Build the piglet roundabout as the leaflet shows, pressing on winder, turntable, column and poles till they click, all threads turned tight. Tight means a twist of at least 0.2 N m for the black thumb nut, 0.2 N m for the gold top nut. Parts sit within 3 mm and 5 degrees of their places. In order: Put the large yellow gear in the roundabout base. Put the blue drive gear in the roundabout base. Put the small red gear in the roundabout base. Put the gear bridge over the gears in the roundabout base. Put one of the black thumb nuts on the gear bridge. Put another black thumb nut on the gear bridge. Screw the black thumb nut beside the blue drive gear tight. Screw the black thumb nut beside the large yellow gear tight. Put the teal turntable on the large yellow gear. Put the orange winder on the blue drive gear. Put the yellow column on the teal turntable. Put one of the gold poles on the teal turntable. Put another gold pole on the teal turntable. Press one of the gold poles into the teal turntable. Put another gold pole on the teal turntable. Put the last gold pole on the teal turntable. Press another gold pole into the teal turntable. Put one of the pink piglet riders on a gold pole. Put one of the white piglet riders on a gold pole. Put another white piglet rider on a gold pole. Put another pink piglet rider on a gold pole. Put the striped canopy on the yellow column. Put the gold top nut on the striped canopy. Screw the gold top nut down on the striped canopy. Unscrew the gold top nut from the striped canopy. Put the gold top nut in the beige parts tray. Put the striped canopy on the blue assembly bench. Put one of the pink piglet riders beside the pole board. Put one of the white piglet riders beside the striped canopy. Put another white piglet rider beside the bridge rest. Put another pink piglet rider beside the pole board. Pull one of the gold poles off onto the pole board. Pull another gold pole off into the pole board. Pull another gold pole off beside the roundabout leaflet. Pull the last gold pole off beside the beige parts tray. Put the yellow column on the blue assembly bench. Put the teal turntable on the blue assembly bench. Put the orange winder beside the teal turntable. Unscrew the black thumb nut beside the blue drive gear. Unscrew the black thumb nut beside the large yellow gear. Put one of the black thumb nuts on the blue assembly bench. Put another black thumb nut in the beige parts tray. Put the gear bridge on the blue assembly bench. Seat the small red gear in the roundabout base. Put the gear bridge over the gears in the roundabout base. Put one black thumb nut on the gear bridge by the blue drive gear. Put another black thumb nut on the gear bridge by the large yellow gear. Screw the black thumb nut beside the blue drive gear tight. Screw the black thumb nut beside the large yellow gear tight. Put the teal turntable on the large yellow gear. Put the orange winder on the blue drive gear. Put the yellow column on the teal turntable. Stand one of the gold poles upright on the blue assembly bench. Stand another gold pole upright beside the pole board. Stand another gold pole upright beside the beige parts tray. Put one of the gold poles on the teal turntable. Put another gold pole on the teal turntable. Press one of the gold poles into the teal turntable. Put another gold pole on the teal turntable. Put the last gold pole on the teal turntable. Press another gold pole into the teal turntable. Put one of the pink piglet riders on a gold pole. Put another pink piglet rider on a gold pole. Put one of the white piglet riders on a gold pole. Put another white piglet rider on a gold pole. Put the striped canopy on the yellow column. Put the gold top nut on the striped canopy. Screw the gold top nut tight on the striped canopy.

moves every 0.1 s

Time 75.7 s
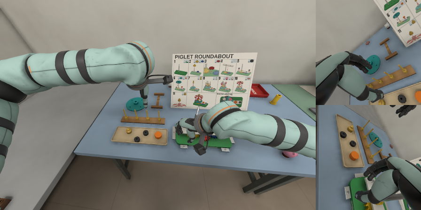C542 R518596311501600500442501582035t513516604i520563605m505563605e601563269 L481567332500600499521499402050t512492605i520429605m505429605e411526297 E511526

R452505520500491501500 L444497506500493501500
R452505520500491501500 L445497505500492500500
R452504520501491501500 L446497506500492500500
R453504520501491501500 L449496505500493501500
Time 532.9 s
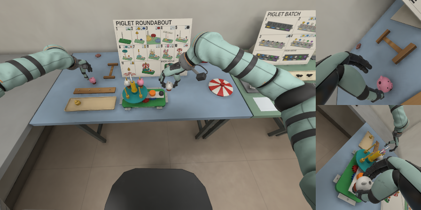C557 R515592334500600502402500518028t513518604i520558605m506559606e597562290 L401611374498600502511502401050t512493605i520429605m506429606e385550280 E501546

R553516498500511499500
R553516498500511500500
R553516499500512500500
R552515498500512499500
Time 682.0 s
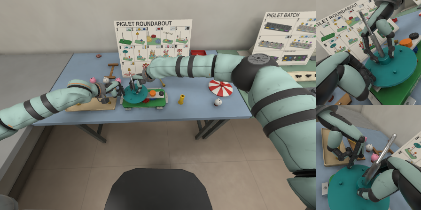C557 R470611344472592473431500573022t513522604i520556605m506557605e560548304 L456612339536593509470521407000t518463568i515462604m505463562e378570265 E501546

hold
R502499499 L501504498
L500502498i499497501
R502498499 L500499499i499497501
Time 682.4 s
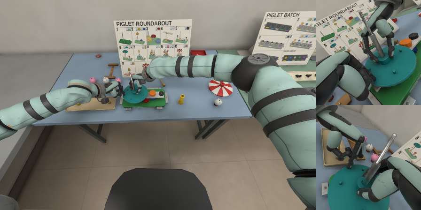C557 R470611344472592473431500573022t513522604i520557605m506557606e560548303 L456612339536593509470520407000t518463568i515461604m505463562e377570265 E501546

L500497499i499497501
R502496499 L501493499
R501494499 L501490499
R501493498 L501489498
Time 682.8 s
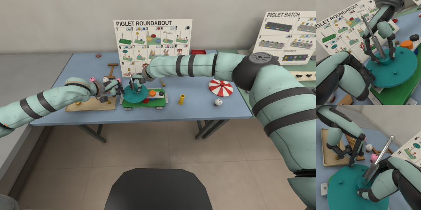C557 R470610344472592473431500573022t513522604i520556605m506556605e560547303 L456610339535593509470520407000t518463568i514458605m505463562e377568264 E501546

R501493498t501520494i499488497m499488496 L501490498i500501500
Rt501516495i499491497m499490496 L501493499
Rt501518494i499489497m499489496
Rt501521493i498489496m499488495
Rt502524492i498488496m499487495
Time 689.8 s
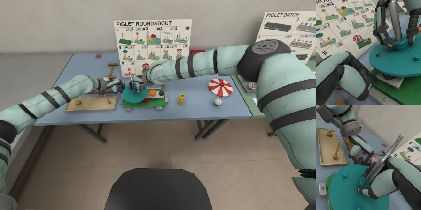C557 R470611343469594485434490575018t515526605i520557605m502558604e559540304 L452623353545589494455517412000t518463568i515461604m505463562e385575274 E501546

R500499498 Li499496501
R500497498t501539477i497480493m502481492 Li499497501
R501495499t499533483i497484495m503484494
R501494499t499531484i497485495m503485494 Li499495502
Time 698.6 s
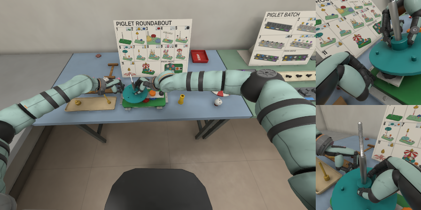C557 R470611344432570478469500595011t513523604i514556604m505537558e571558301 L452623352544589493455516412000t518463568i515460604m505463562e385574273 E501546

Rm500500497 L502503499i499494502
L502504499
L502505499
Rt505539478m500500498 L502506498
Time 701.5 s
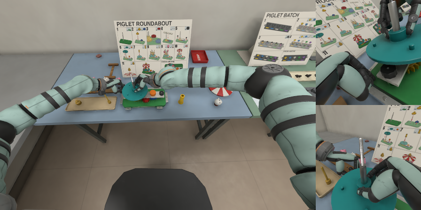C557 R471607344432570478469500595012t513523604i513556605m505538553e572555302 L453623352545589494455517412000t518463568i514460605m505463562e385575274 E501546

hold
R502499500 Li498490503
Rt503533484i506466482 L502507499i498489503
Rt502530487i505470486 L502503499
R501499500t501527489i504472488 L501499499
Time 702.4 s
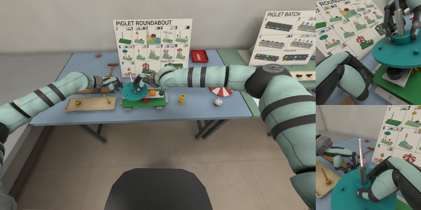C557 R470606344432570478469500595013t513521604i513555605m505538553e572554301 L449618351544589493455516412000t518463568i513451607m505463562e383571271 E501546

R502491498t501522493i504480493 L481469499i501509498
R501484499e498484502 L483466499i501504499
R501477499t502521493i501480492 L485468499i500502499
R501471499 L487472499
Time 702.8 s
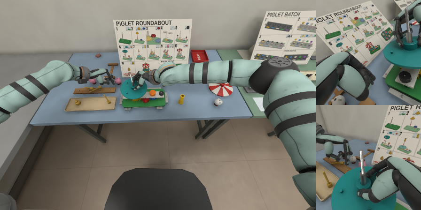C557 R471600344432570478469500595013t512521604i516555605m505538553e572549302 L441605352544589494455516412000t518463568i514459605m505463562e378563269 E501546

R501469499t503521493i500482493 L493483499i500501500
R502469499
R502469498
R501469498
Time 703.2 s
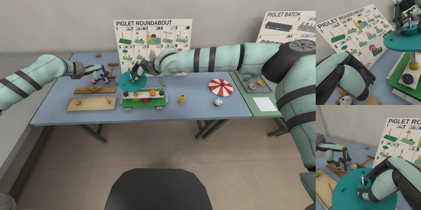C557 R471587344432570478469500595013t512521604i513555605m505538553e573538301 L439601352544589493455516412000t518463568i514460605m505463562e377561268 E501546

R501469498
R501471498e499479497 L501498498
R501482498
R500493498
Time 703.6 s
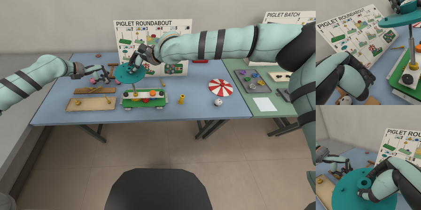C557 R471577344432570478469500595013t512521604i513555605m505538553e574530300 L439601352544589493455516412000t518463568i514460605m505463562e377561268 E501546

hold
R501499498
hold
R504498498 L502498496
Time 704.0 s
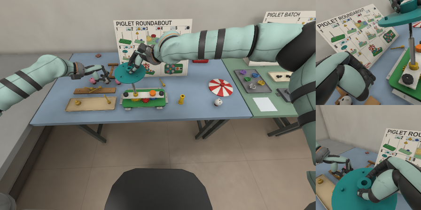C557 R471577344432570478469500595013t512521604i513555605m505538553e573530300 L439601352544589493455516412000t518463568i514460605m505463562e377561268 E501546

R516497502500501500500 L510495485502499502500
R531496506 L518491473504498504500
R544496508500502500500 L524489463505497505500
R551499510500503500500 L529488457505497506500
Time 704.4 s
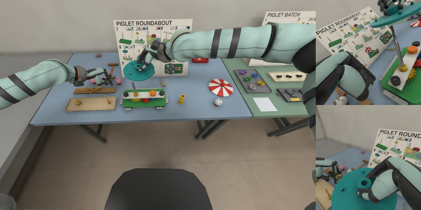C557 R483576347432570479471500596013t512521604i513555605m505538553e583530297 L445599342540592499457518412000t518463568i514460605m505463562e373555263 E501546

R552508511500502500500 L531488455505497506500
R550517511500502500500 L532490458505497506500
R547524511500503500500 L537496469507497508500
R545528511499503500500 L543502483508496509500
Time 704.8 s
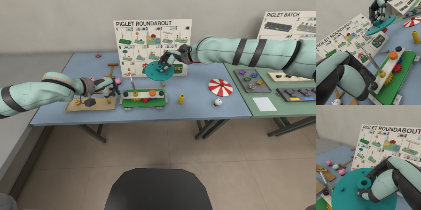C557 R505583353431570482475500597013t512521604i513555605m505538553e597538292 L459596325529595510459522412000t518463568i514460605m505463562e372554262 E501546

R545529511499502500500 L542508505508495508500
R545529510500502500500 L538514523507496508500
R545529510500503500500 L534517532506497507500
R545528510500503500500e512526488 L529518533506497506500
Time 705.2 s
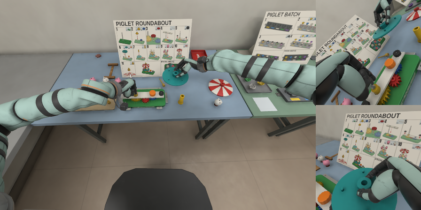C557 R524596357430570484478501598013t512521604i513555605m505538553e606551285 L475601333517596522461527412000t518463568i514460605m505463562e388570278 E501546

R545528509500503499500 L520519525505498505500
R544528509 L512518515503499503500
R543528510500502500500 L505511507
R541528510500503500500 L500504502
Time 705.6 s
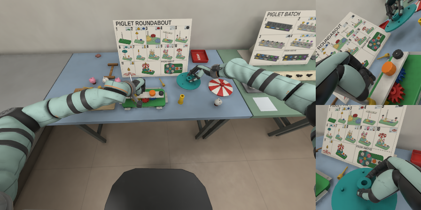C557 R544609362430570486481501598013t512521604i513555605m505538553e609563280 L482608341512596526462529412000t518463568i514460605m505463562e397577283 E501546

R532527507
R521523504501502500500
R510513501
R502503499
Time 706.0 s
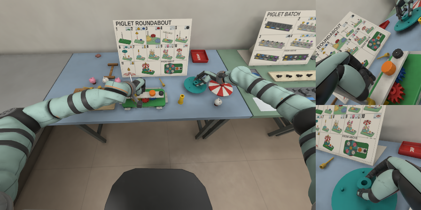C557 R555619365429570488484501599013t512521604i513555605m505538553e608571278 L482609341512596526462529412000t518463568i514460605m505463562e396577283 E501546

R499498499500500499500
hold
R499498499
hold
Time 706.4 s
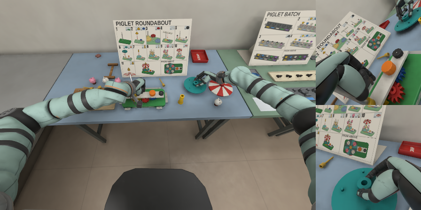C557 R555620365430570488484501599013t512521604i513555605m505538553e608571278 L482609341512596526462529412000t518463568i514460605m505463562e397577283 E501546

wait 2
R498497499 L499499499
hold
L499498499
R499498498 L499498499
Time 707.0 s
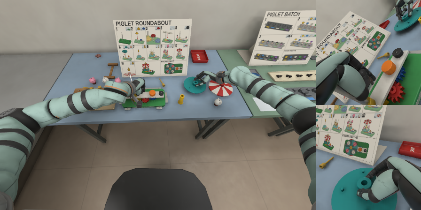C557 R554619365430570488484501599013t512521604i513555605m505538553e608571278 L481609341512596526462529412000t518463568i514460605m505463562e396577283 E501546

hold
R500501499
R499506499
R499509499
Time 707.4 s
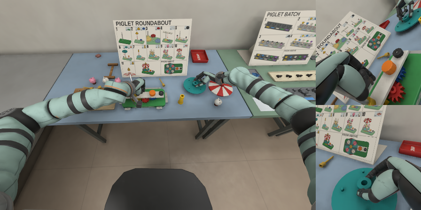C557 R554621365430570488484501599013t512521604i513555605m505538553e607572279 L481609341512596526462529412000t518463568i514460605m505463562e396577283 E501546

R499508500500501500500
R500506499
R500504499t501521493
R499501499
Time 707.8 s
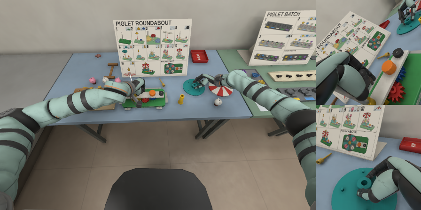C557 R554625365430570488485501599013t512521604i513555605m505538553e606574279 L481609341512596526462529412000t518463568i514460605m505463562e396577283 E501546

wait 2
Rt501511497i502490497
Rt500499500i500499500
Ri500501500
Rt500499500i500501500
Rt500498500i500502500
Rt500498500i500502500
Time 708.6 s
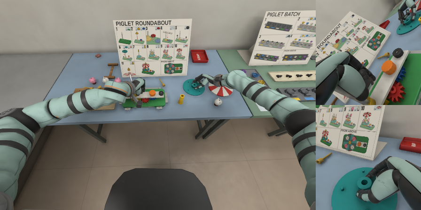C557 R554625365430570488485501599017t512518604i513558605m505538553e606574279 L481609341512596526462529412000t518463568i514460605m505463562e396577283 E501546

Rt500491500i500509500m500499504
Rt500490500i500512500m500500505
Rt500492500i500512500m500500505
Rt500498500i500509500m500500505
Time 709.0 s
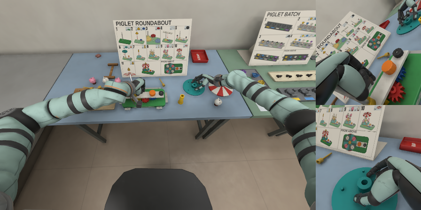C557 R554625365430570488485501599031t512509604i513569605m505537558e606574279 L481609341512596526462529412000t518463568i514460605m505463562e396577283 E501546

Rt500501500m500500504
Rm500499504
Rt500503500i500499500
Rt501511499i501489500m500499500
Rt501519497i501480498m500500497
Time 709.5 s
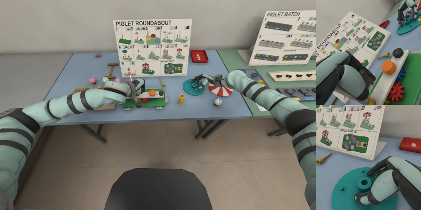C557 R554625365430570488485501599027t513513604i513570605m505536562e606574279 L481609341512596526462529412000t518463568i514460605m505463562e396577283 E501546

R500497499t502521495i502477496m500500497
Rt499492501i499504500m500500502
Rt500486502i499510501m500500503
R503492499t500485502i499511501
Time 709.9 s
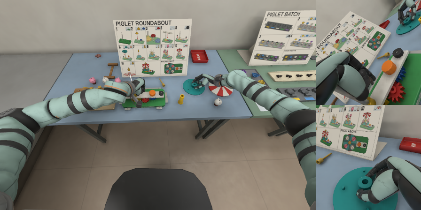C557 R554625365430570488485501599021t513516604i513564605m505536562e606574279 L481609341512596526462529412000t518463568i514460605m505463562e396577283 E501546

R510483500t500493500i500505500
R506478498t500499500i501500500
R493478493501500499500t500502500i500498500e508482500
R476481489501500497500e507479502
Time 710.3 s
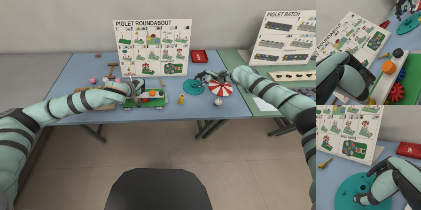C557 R555617365430571489485500599030t513510605i513568605m505536562e610569278 L481609341512596526462529412000t518463568i514460605m505463562e396577283 E501546

R463485485500500496500e502478506
R455489483500500496500e497475511
R453490483501500496500e491469516
R453491482501501496500
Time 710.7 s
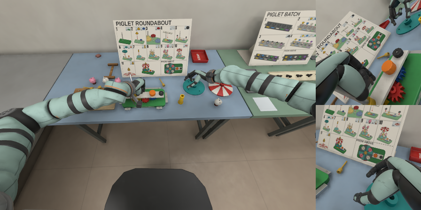C557 R537613358435575490486500599028t513511605i513567605m505536562e609556282 L481609341512596526462529412000t518463568i514460605m505463562e396577283 E501546

R454490481500500497500e479465521
R455490480500499496500e483492514
R454491480500500496500e486513510
R455491482501502496500e483516511
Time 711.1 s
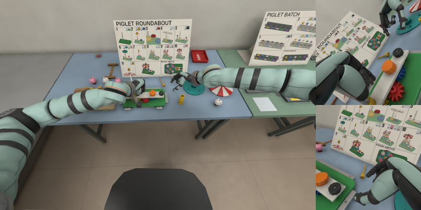C557 R517609350439579491486501599028t513511605i513567605m505536562e603550288 L481609341512596526462529412000t518463568i514460605m505463562e397577283 E501546

R455490483501502496500
R459493485501501497500
R468501489
R481504493500500499500
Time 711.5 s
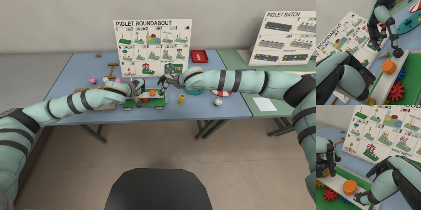C557 R500608345443581493487500599028t513511605i513567605m505536562e594555293 L481609341512596526462529412000t518463568i514460605m505463562e397577283 E501546

R493502496
hold
hold
hold
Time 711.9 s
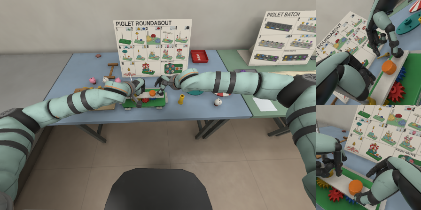C557 R498608344443582492487500599028t513511605i513567605m505536562e592556294 L481609341512596526462529412000t518463568i514460605m505463562e397577283 E501546

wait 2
R501499499
R502499499
R501499499
hold
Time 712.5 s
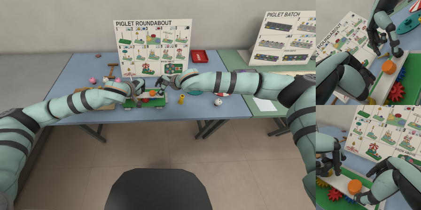C557 R498609344443582492487500599028t513511605i513567605m505536562e592556294 L481609341512596526462529412000t518463568i514460605m505463562e397577283 E501546

hold
R493507499501499500500 L501505499501499501500
R487514500t500501500 L501512498
R487514499 L501513498
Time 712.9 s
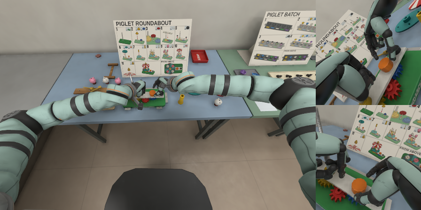C557 R495613344443582492486500599028t513511605i513567605m505536562e590559295 L482613341511596527462530412000t518463568i514460605m505463562e397579282 E501546

R490511498 L500511499
R495506498 L500508499
L501504499
L501501499
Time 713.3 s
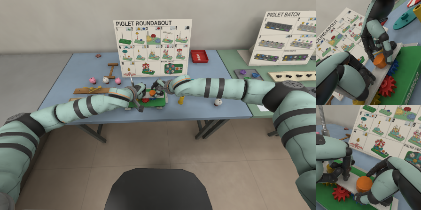C557 R493616344443582492486500599027t513512605i513567605m505536562e587563295 L482616341511596527462530412000t518463568i514460605m505463562e398582281 E501546

hold
hold
Rt500503500i500497500
Rt500508500i500492500
Rt500503500i500496500
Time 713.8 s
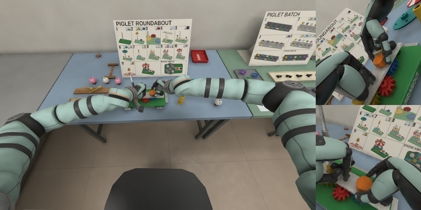C557 R493616344443582493486500599021t513516605i513563605m505536562e587563295 L482617341511596527462530412000t518463568i514460605m505463562e398582281 E501546

Rt501515497i502485497m500500498
Rt500503500i500496500m500501500
Rt500503499
Rt501516496i502483496m500500499
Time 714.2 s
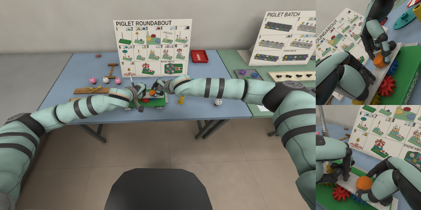C557 R493616344443582493486500599018t513518604i513560606m505537562e587563295 L482617341511596527462530412000t518463568i514460605m505463562e398582281 E501546

Rt503530489i505470488m500500497
Rt504535485i506465483
R500498499i506467484m500500497 L500499499
Rt504536484i507465483m500500497 L501500499
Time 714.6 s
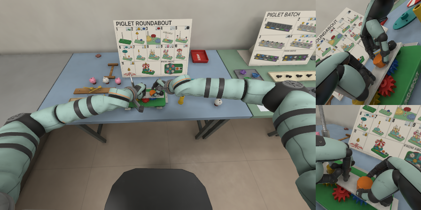C557 R493616344443582493486500599015t513520604i513558605m505537558e587563295 L482617341511596527462530412000t518463568i514460605m505463562e398582281 E501546

Rt503536484 L501501499
Rm500500497 L500502499
Rt503533486i506467485 L500502499
Rt503531488i505469487m500500498 L500503500
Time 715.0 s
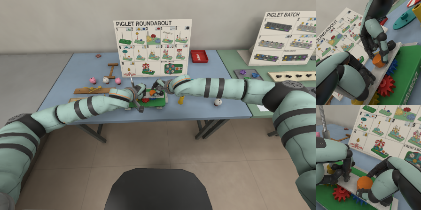C557 R493616344443582493486500599015t513520604i512558605m505537555e587563295 L482617341512595528462530412000t518463568i514460605m505463562e398582281 E501546

Rt503530489i505471488m500500498 L500504500e501498502
Rt503528490i505472489
Rt502527490i504473489m500501498
hold
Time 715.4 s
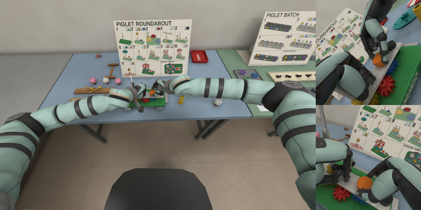C557 R493616345443582493486499599016t513520604i512559605m505538553e587563296 L482617342512595528462530412000t518463568i514460605m505463562e398582282 E501546

Rt502526491i505474490
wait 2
R500498499
R500496499
R500495499
